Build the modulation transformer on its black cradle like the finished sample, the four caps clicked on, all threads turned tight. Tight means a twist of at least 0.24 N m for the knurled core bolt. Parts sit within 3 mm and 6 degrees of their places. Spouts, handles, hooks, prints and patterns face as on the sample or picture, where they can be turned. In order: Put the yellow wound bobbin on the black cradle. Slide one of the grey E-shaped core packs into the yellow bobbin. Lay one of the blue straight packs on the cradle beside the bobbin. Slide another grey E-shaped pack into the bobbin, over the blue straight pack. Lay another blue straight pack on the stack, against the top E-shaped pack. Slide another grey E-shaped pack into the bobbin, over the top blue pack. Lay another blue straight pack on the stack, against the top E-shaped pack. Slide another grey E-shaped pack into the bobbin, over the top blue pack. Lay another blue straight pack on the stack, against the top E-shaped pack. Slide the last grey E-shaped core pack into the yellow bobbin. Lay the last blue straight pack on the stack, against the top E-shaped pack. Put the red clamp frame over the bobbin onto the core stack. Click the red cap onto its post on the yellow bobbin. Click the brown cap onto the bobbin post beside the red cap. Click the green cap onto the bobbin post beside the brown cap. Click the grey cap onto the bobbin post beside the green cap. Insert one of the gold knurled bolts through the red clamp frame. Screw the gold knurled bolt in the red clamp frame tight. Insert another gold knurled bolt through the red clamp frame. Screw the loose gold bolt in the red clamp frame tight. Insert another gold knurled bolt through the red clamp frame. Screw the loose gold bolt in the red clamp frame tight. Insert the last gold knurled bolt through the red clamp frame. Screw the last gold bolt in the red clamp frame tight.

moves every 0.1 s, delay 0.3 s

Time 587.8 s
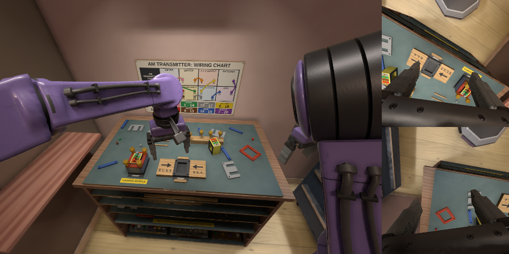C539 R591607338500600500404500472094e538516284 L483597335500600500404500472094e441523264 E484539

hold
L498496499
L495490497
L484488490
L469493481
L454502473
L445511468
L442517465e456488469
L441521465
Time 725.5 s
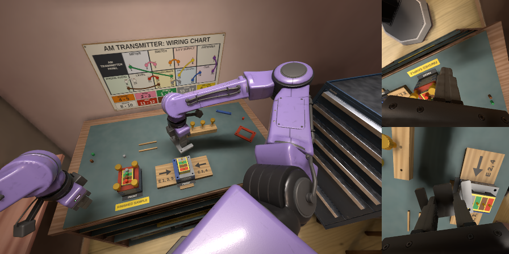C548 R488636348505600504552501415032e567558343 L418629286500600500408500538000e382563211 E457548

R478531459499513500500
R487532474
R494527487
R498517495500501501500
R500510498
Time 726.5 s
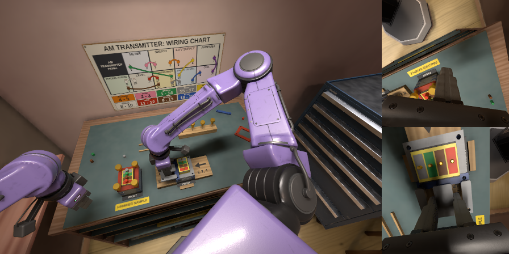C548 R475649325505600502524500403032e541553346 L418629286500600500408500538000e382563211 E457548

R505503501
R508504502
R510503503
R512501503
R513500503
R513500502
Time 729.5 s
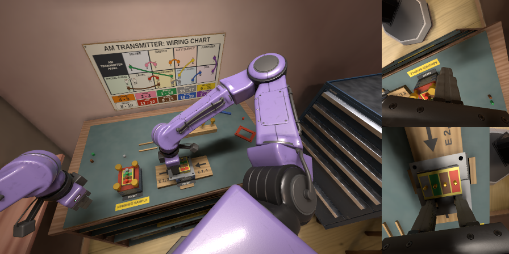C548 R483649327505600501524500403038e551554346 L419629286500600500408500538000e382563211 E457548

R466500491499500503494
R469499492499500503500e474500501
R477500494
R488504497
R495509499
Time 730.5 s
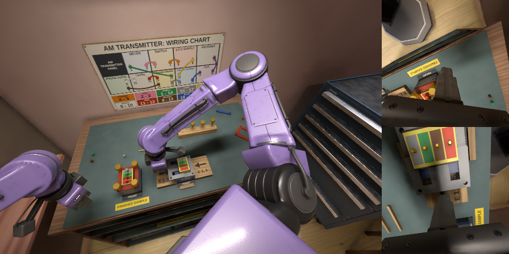C548 R470649324501600500524500403000e539553347 L418629286500600500408500538000e382562211 E457548

R515500503
R515500504
R515500503
R512500503
R510500502
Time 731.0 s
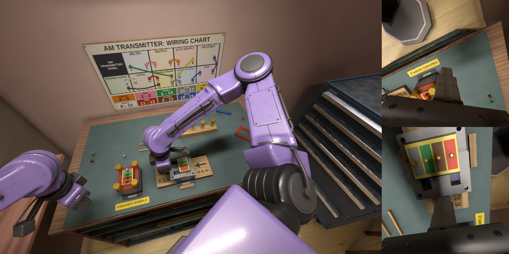C548 R473651324500600500524500403000e542554347 L418629286500600500408500538000e382562211 E457548

R506500501
hold
hold
hold
R497493500
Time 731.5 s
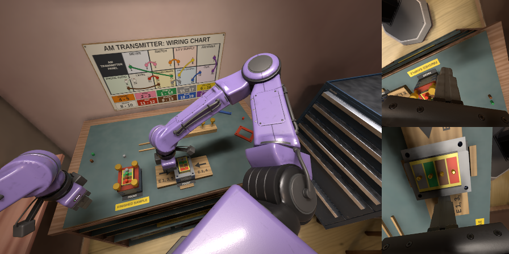C548 R478651325500600500524500403000e548554347 L418629286500600500408500538000e382562211 E457548

R495484500e503496499
R500471505500502500500
R509464514500506500500
R524469529500522500500
R537479542500539500510e557508488
R545490550500554500500e562518486
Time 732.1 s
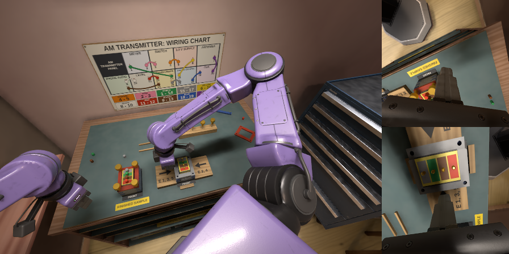C548 R478646326500600501523500403000e549553346 L419629286500600500408500538000e382563211 E457548

R549496554500561500500e561526483
R549499555500563500500e557532481
R549499556500563499506e552539480
R549499555500563499500
R550500556500564499500
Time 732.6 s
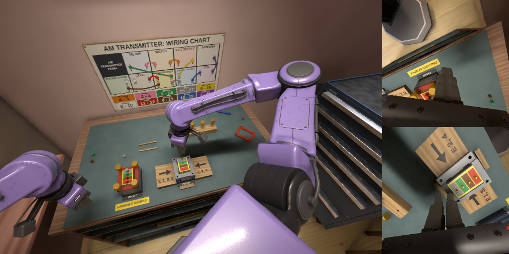C548 R492638343499600500466500406010e570557341 L418629286500600500408500538000e382563211 E457548

R550500556500564499500
R550501556500564499507
R550500556500563499500e513531487
R551500556500563499500
R551499556500563499500
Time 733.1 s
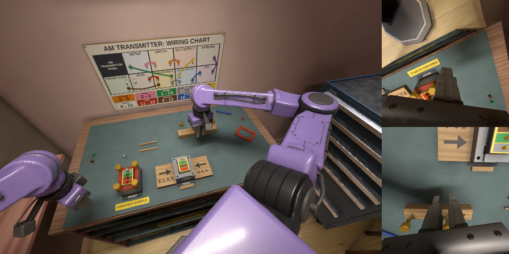C548 R509638363499600500410499457016e588575333 L418629286500600500408500538000e382563211 E457548

R551499556500564499506
R551499556500564499500
R551499557500564499500
R551499557501564499500
R550499557501564499505
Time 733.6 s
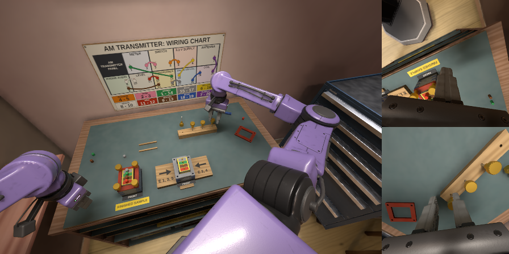C548 R531638387499600499412500548029e592583329 L418629286500600500408500538000e382563211 E457548

R550499557501564499500
R550502556500562498500
R547512553501556498500
R541525547501546498500
R529539536502531499500
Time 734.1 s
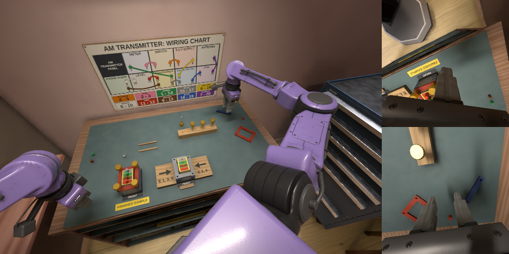C548 R548637407499600499472501596034e587575333 L418629286500600500408500538000e382563211 E457548

R518548524
R508546513
R503537506
R501524502
R500513500
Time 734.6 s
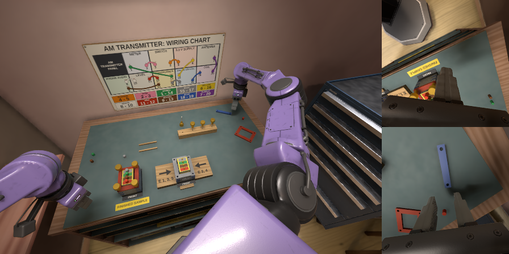C548 R563648423499600498530502595034e570569344 L419629286500600500408500538000e382563211 E457548

hold
R500502500
hold
hold
hold
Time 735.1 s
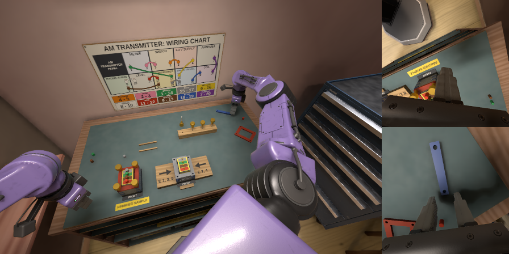C548 R564658425500600499531501595034e565574346 L418629286500600500408500538000e382563211 E457548

R500504500
R499509500
R499514500501500500500
R499516500
R500513500
R500509500
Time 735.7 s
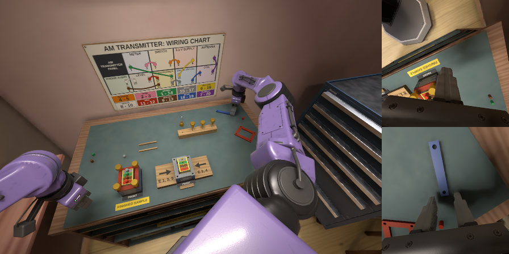C548 R564659425500600499531501595034e565575346 L418629286500600500408500538000e382563211 E457548

R500504500
R500502500
hold
R500500500500500500466
hold
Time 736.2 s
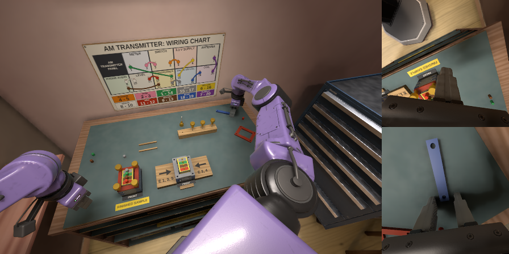C548 R564664425500600500531500595034e563577347 L418629286500600500408500538000e382563211 E457548

hold
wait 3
R500492500
R500482499
R499465499
R497451496500499500500e523475491
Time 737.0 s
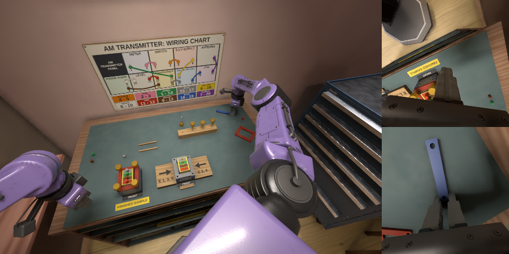C548 R564664425500600500531500595015e563577347 L418629286500600500408500538000e382563211 E457548

R491443487499495500500e535474482
R481445477499488500500
R470458464499476500500
R461472454500466500500
R455485448500459500500
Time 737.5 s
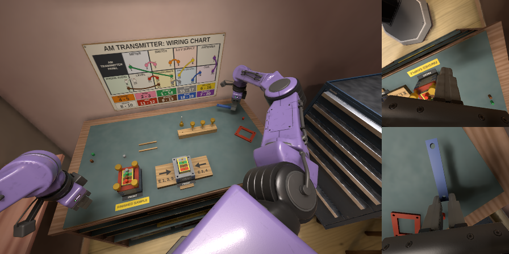C548 R563649423500600500529500596015e570570344 L419629286500600500408500538000e382563211 E457548

R452491446500455500500
R451494446500454500500
R452495445500454500500
R453496445500455500500
R453496444499455500500
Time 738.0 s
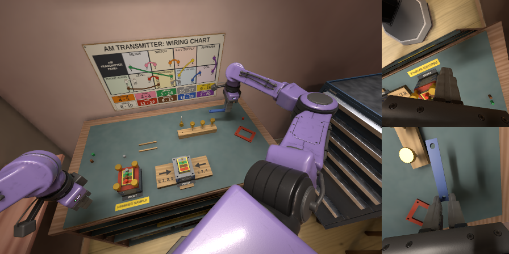C548 R549640407500600500488500599015e588575333 L418629286500600500408500538000e382563211 E457548

R453497444499455500500
R453497443499454500500
R453498443499454501500
R454497444498454501500
R454497444498455500500
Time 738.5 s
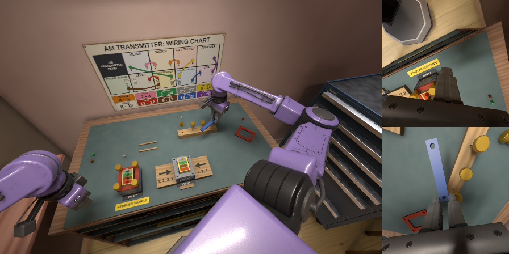C548 R528638384501600501428500569015e592585329 L418629286500600500408500538000e382563211 E457548

R454498444499455500500
R453501444499454500500
R455507445499456500500
R462519453499466500500
R471530464498478500500
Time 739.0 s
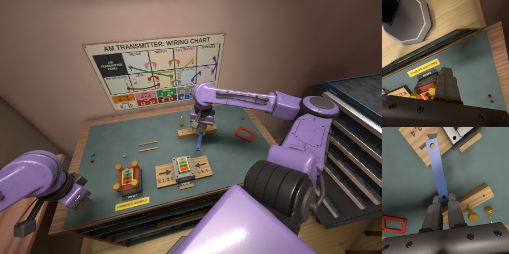C548 R510637362500600501401500514015e589577332 L418629286500600500408500538000e382563211 E457548

R482533477
R491528488
R497519495499499501500
R500511498
hold
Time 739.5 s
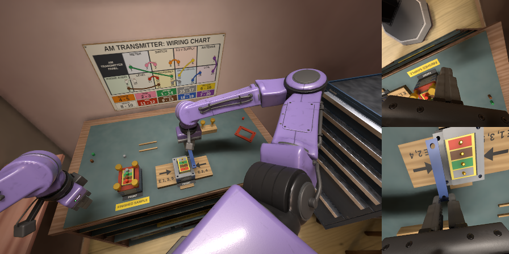C548 R498644348501600501402501478015e576561340 L419629286500600500408500538000e382563211 E457548

hold
hold
hold
R498504499
R496507499
R496509499
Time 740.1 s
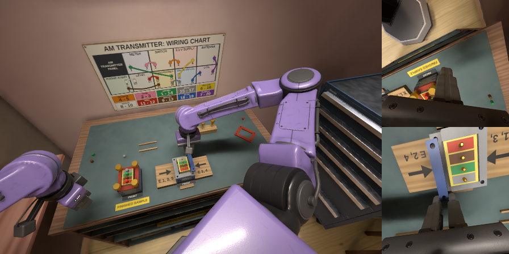C548 R497649346500600500403500477015e574561341 L419629286500600500408500538000e382563211 E457548

R496507499
R498504499
hold
hold
hold
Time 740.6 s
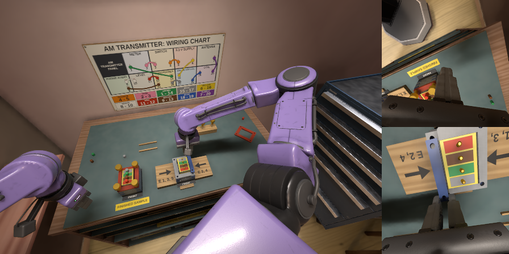C548 R496651346500600500403500477015e571560342 L419629286500600500408500538000e382563211 E457548

hold
R500501500500500500510
R500501500500500500507
hold
hold
R499500502
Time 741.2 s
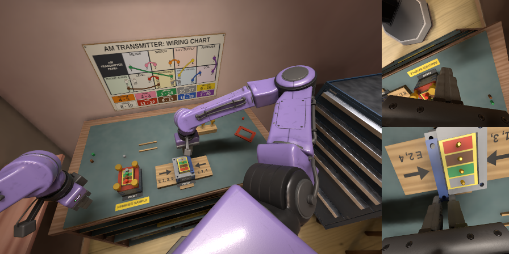C548 R495651346500600500403500477015e571560342 L418629286500600500408500538000e382563211 E457548

R499500504
R498500507
R498500509
R498499508
hold
hold
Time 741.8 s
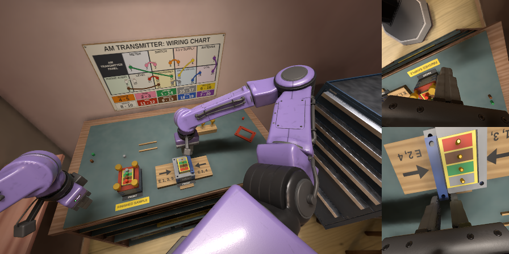C548 R495652347500600500403500477022e570560342 L418629286500600500408500538000e382563211 E457548

hold
R500500500500500500478
hold
hold
hold
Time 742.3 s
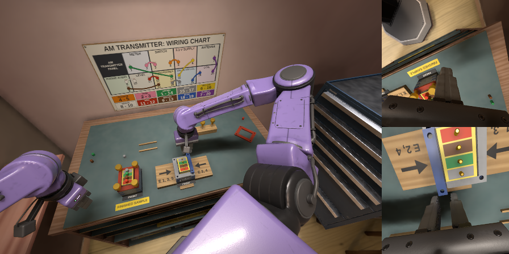C548 R495652349500600500403500477022e570560342 L418629286500600500408500538000e382563211 E457548

R500500499
R501500496
R501500494
R502500492
R502500492
R502500493
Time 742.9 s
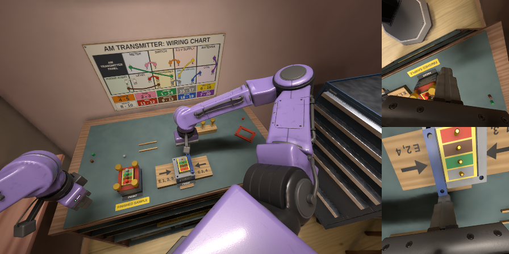C548 R495652349500600500403500477000e570560342 L418629286500600500408500538000e382563211 E457548

R501500495
R501500497e504503499
Re502505500
hold
hold
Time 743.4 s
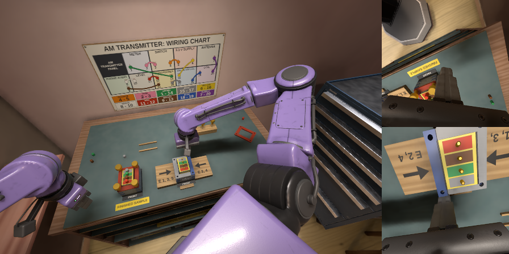C548 R495652346500600500403500477000e571560342 L418629286500600500408500538000e382563211 E457548

hold
R499492503
R501486507500500500510
R517487515501497500509
R536494521501494500510
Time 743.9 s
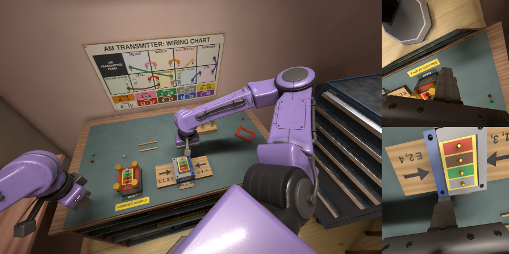C548 R495652346500600500403500477000e571561342 L418629286500600500408500538000e382563211 E457548

R553501526500489500500
R562506528500485500513e562592452
R565509529500483500500e550597444
R567511530500482499513e536583442
R568511531500482499500e524562446
